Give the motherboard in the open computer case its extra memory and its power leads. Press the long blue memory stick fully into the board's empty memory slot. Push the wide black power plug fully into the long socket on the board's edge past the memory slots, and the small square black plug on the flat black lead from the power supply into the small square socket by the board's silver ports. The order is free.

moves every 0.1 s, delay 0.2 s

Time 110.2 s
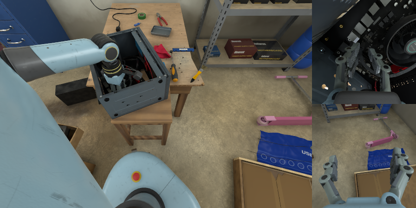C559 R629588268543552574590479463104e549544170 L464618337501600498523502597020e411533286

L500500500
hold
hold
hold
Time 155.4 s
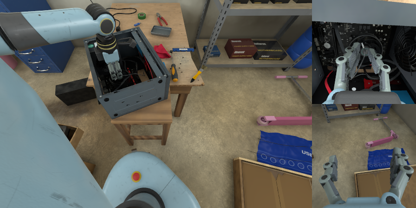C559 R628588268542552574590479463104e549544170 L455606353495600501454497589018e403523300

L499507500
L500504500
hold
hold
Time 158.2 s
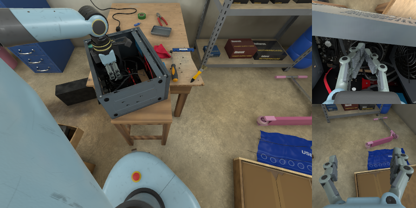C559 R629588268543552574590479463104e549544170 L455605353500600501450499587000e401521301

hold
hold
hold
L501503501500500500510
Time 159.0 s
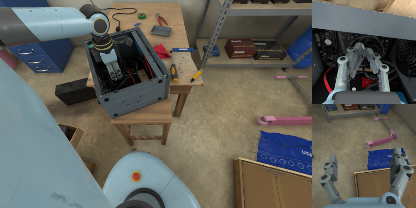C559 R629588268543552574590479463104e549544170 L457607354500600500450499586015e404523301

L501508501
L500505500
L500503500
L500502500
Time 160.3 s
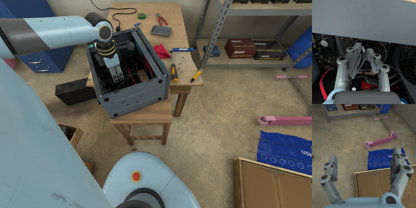C559 R629588268543552574590479463104e549544170 L457611354500600500449499586010e407527299

hold
hold
hold
hold
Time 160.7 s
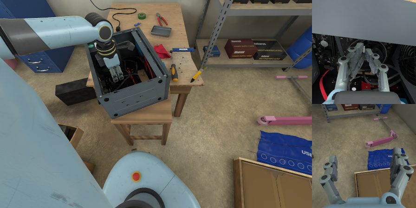C559 R629588268543552574590479463104e549544170 L457611354500600500449499586004e407527299

hold
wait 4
L501493500
L503486501
L503483501
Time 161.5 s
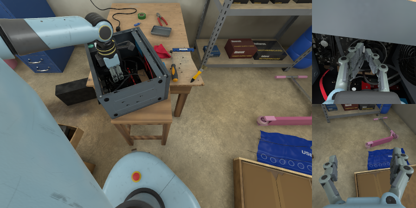C559 R629588268543552574590479463104e549544170 L458610354500600500449499586003e406526299

L503484501
L502490500
hold
hold
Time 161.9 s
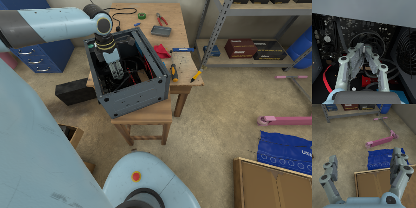C559 R628588268543552574590479463104e549544170 L459604355499600501449499586003e404524301

L502493502500503500500
L505485504500506500500
L507476507500509500500
L509470510500511500500
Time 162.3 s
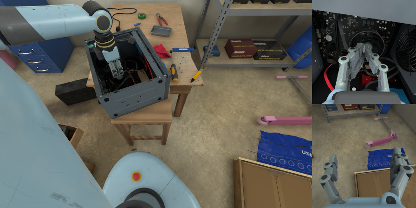C559 R628588268543552574590479463104e549544170 L459602355500600501452499588003e404523303

L509468514500511501500
L509469517499510502500
L508471520499507502500
L507473521499505503500
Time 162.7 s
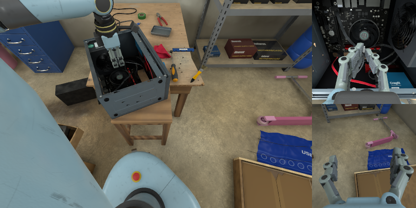C559 R629588268543552574590479463104e549544170 L463589361498600500467499594003e404518310

L504478518499504503500
L503484514
L502492508500501501500
hold
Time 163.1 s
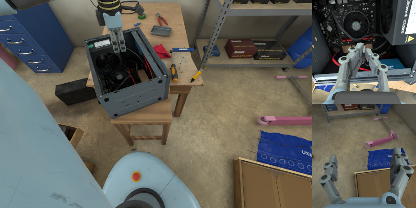C559 R629588268543552574590479463104e549544170 L465580368495600499472500596003e408517317

hold
hold
L495501508
L490502518
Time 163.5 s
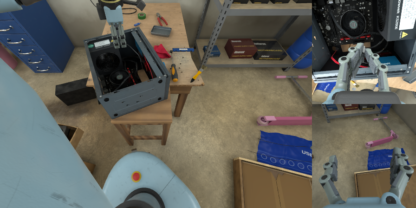C559 R628588268543552574590479463104e549544170 L466579369495600499473500596003e409518317

L484503530
L479505536501499500500
L475507539501497499500
L474508536501496499500
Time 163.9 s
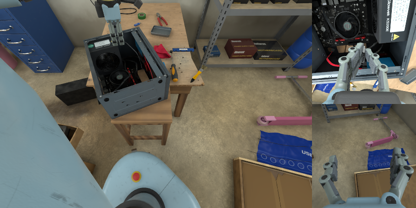C559 R629588268543552574590479463104e549544170 L461580378495600498473500596003e411515321

L479509524501496499500
L486510510502496499500
L494509498
L499505492
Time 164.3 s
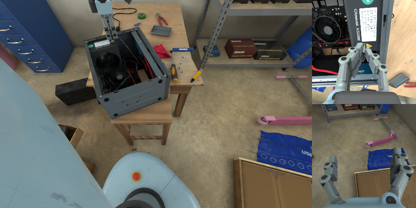C559 R629588268542552574590479463104e549544170 L451585390497600499467500594003e412514324

L502502494
hold
hold
hold
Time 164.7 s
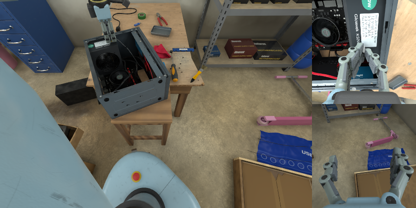C559 R629588268543552574590479463104e549544170 L451586388497600500466499594003e411514323

L500500499
L500502499
L500503500
L500504500
L500504500
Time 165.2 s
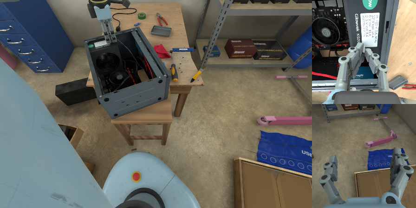C559 R628588268543552574590479463104e549544170 L451587388497600500466499594003e411514323

L500504499
L500500500
hold
hold
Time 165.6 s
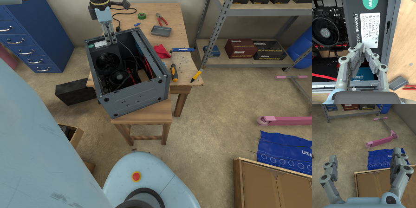C559 R629588268543552574590479463104e549544170 L451588388497600500466499594003e411515322

hold
hold
hold
L500499499500500500510
L499499499500500500512
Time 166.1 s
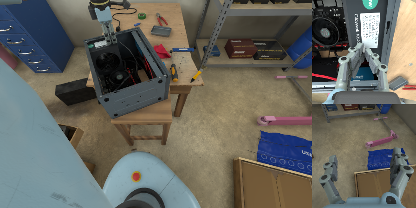C559 R629588268543552574590479463104e549544170 L451588388497600500466499594004e411515322

L499499500
hold
hold
hold
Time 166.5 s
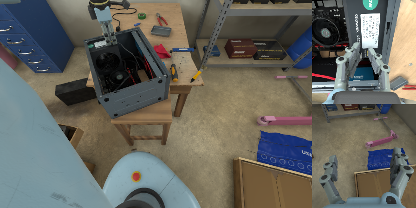C559 R629588268543552574590479463104e549544170 L451588388497600500466499594018e411515322

hold
hold
L500500500500500500506
hold
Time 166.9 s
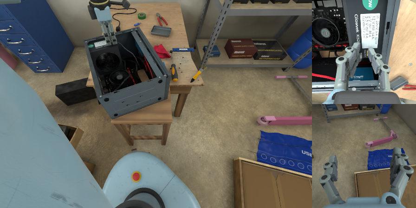C559 R629588268543552574590479463104e549544170 L451588388497600500466499594018e411515322

hold
hold
hold
hold
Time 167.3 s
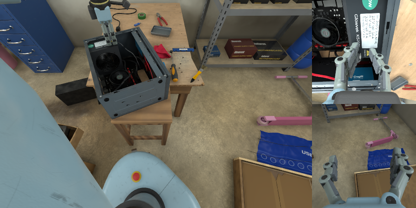C559 R629588268543552574590479463104e549544170 L451588388497600500466499594024e411515322

L500496499
L500492498
L500486499
L498483499
L497481499
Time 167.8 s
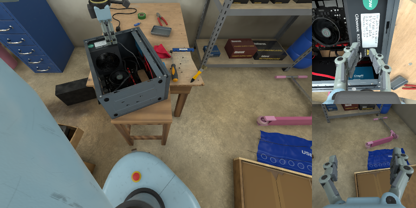C559 R628588268543552574590479463104e549544170 L451585388497600500466499594024e409513323

L498482499
L499488500
hold
hold
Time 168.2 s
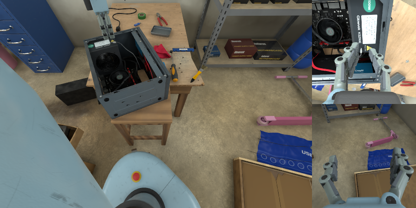C559 R629588268543552574590479463104e549544170 L450578388497600500466499594024e405507325

hold
L506498501501506501500
L513497503501514503503
L521496505502522504500
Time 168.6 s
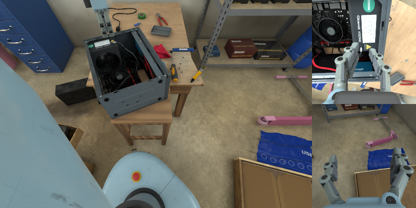C559 R628588268543552574590479463104e549544170 L451578388497600500469499595024e406508325

L526496507504528505505
L528495507504531505500
L529495507504531505500
L530495507504531505500
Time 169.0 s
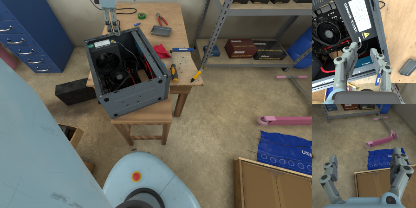C559 R628588268543552574590479463104e549544170 L461576391491599507507494600029e417517324

L530495507504531506504
L529495507504531506500
L529496507504532505500
L528496507504532505500
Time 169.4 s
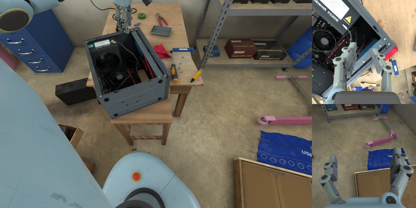C559 R629588268543552574590479463104e549544170 L475574394489598518555491583033e429524323

L529495507504531505504
L529495507504531505500
L529495508504531505500
L529497508504531506500
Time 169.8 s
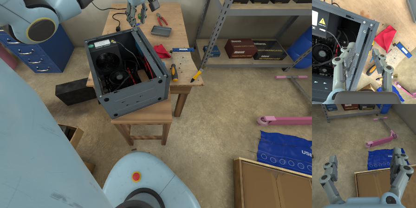C559 R629588268543552574590479463104e549544170 L486572397491596526584493554037e439528322

L531498508504531507505
L533499508505530509500
L535499508505529512500
L537499507505528514500
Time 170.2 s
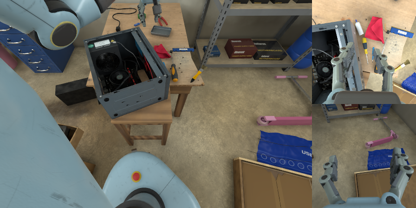C559 R629588268543552574590479463104e549544170 L499571400495594534599501512042e451530321

L539500506505528516504
L539501505505527517500
L540501506506526517500
L540502507506526516500
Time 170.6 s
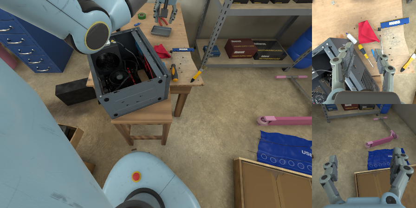C559 R628588268543552574590479463104e549544170 L517571404490589544591526469046e470530318

L539503507506527516505
L539502507506527517500
L539502507506526517500
L539502507506526517500
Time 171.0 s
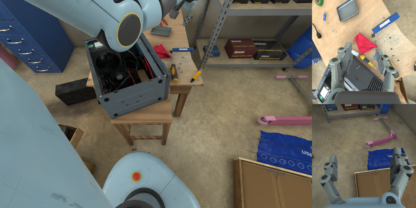C559 R628588268543552574590479463104e549544170 L534572407488582556564549441051e485527316

L538503507505527516504
L539503507505527516500
L538503507506526516500
L531502505505521513500
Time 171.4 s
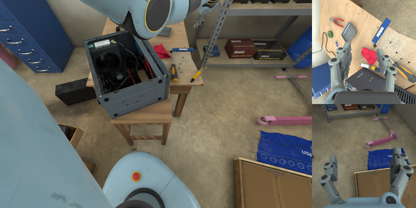C559 R628588268543552574590479463104e549544170 L550574410493575565523565428055e497519317

L521501504503515509500
L511501502501508504500
L504501501501503501500
L500500500500501500500
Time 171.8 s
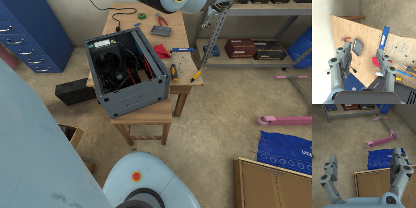C559 R628588268543552574590479463104e549544170 L558574411497572569502569428055e504511319

hold
L499500500
hold
R500504500e500503500 L499504500e500504500
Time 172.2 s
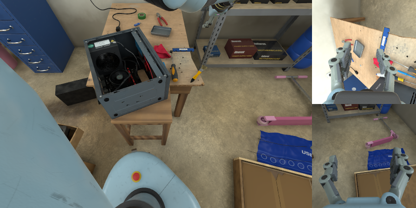C559 R628588268543552574590479463104e549544170 L558574411497572569501569428055e504511319

R499510499e500510500 L499511500e500512500
R499518499e500517499 L499519500e499523499
R499523499e500521500 L500524500e500528499
R500527500500500500500e501522501 L500528499e501527500
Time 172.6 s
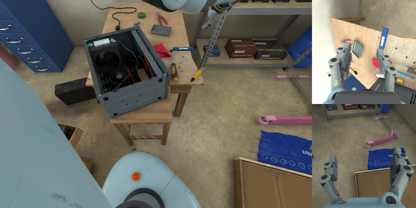C559 R625595266543552574590479463104e545548168 L555582410497572569501569428055e501517318

R500525500e501521501 L500525499e501526500
R500522500e501520500 L500521500500500500500e500527499
R499519500500500500500e501520499 L500520500e499528499
R500519500e501520499 L499519500e499529498
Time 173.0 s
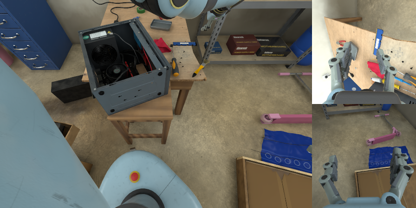C560 R624597264542552574591479464104e546550166 L552584407496572569502569428055e499521314

R500519500e501520499 L499519500e499528498
R500518500e501520499 L500518500e499528499
R500520500e501520499 L500521499e500528499
R500519500e501520499 L500520500e500528499
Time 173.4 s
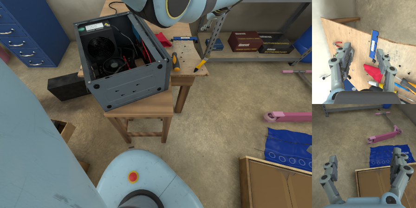C559 R625596263543553573590479462104e545548166 L556584407497572569501569428055e500523315

R500519499e501520499 L500519500e499528499
R500518500e501520499 L500517500e499528499
R500519500e501520499 L500517500e500528499
R501515500e502520498 L500514501e500528499
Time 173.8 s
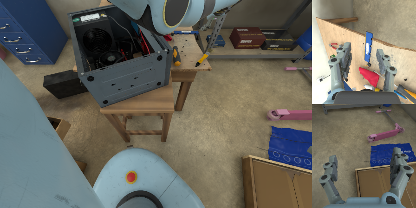C560 R626594260543553574590479462104e547547163 L556581405497573569501569427055e501525311

R501509500e502517497 L501508501e499526498
R501502501
hold
L500498500
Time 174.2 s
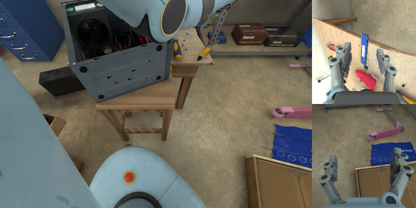C559 R625591265543553574590479462104e547546166 L556577409497572569501569428055e500527315

hold
hold
L499503510
L499506520500501499500
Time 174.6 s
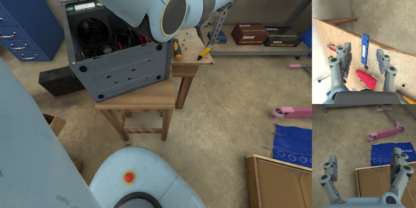C559 R625590265543552574590479462104e547545167 L556577410497572569501569428055e500526315

L499506526
L499506525500502499500
L500504523499502499500
L499504518
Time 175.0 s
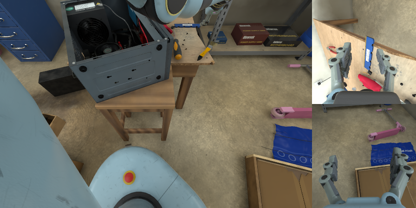C559 R625590265543553574590479462104e547545167 L556579420499572569500569428055e502518324

L499502510
L500501503
hold
hold
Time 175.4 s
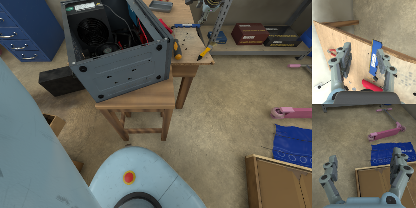C559 R625590265543553574590479462104e547545167 L555580424500573568500568427055e505509330

L500499500
R499503499 L500498500e496513496
R499509499e499507499 Le492525494
R499514499e500512499 Le492533492
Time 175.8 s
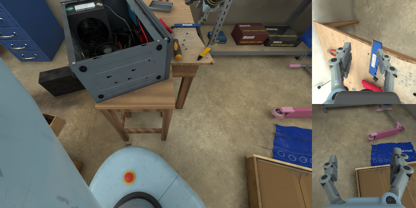C559 R625590265543552574590479462104e547545167 L556580424500573568500568427055e505510330

R500515500e501514500 Le493534494
R500515500e501515499 Le494532495
R500513500e501514500 L500499500e496527497
R500510501e501511500 L500500500e497520498
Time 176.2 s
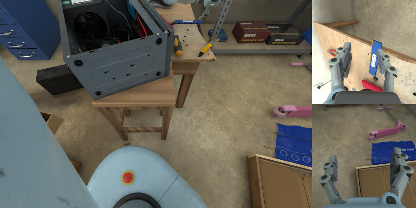C559 R625592262543553573590479462104e547546163 L556575421500573568500568427055e502519324

R501505501e501507500 L500500500e498512499
Le499504499
hold
hold
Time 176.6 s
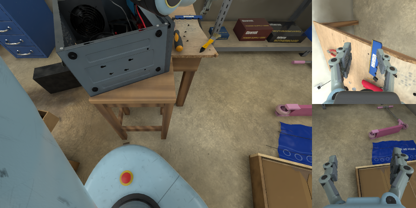C560 R623590263543552573590479462104e544545164 L554570422501573568500568427055e499521325

hold
hold
L500504500
L500509500
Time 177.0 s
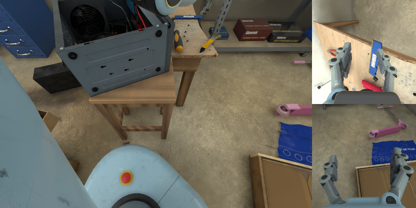C559 R623590263543552573590479462104e544545164 L554571422500573568500568427055e499520325

L500513500500501499500
L501516500
L501518501
L501516502
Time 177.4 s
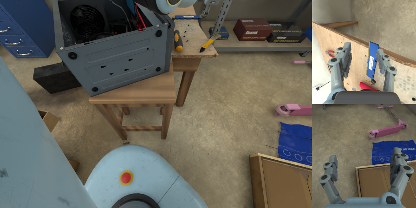C559 R623590263543553573590479462104e544545164 L554576422502573568500568427055e499520326

L500512504
L500508505
L500506505
L500504503
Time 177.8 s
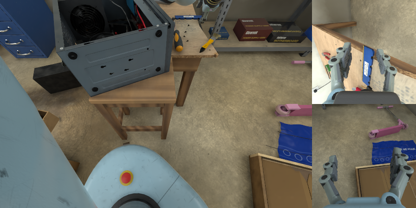C559 R623590263543553573590479462104e544545164 L554582423502573568500568427055e502515329

hold
L499500500
hold
hold
